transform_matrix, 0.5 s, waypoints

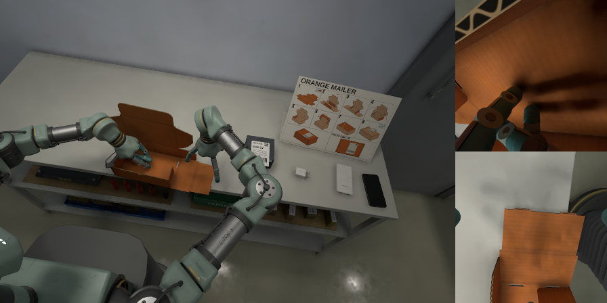R 548 -254 899, -4 -4 -100, -88 47 2, 142, tips 0 -83 146, 72 41 146, -71 41 147. L 546 6 820, 2 -46 -89, 1 89 -46, 29, tips 0 -34 130, 12 -12 155, -15 -8 155. Base. Camera 46 -313 1754, 55 0 -84, 13 -99 9
right matrix: -0.472 -0.881 -0.038 0.548 -0.880 0.473 -0.037 -0.254 0.050 0.016 -0.999 0.899; gripper: 0.142; thumb: 0.000 -0.083 0.146; index: 0.072 0.041 0.146; middle: -0.071 0.041 0.147
left matrix: -1.000 0.008 0.020 0.546 -0.002 0.889 -0.457 0.006 -0.022 -0.457 -0.889 0.820; gripper: 0.029; thumb: 0.000 -0.034 0.130; index: 0.012 -0.012 0.155; middle: -0.015 -0.008 0.155
base: 0.000 0.000 0.000

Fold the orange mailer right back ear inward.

right matrix: -0.488 -0.872 -0.043 0.626 -0.871 0.490 -0.033 -0.286 0.049 0.021 -0.999 0.860; thumb: 0.000 -0.082 0.146
left matrix: -1.000 -0.001 -0.004 0.546 0.001 0.899 -0.437 0.008 0.005 -0.437 -0.899 0.807; gripper: 0.036; thumb: 0.000 -0.033 0.131; index: 0.013 -0.012 0.155; middle: -0.026 0.005 0.155
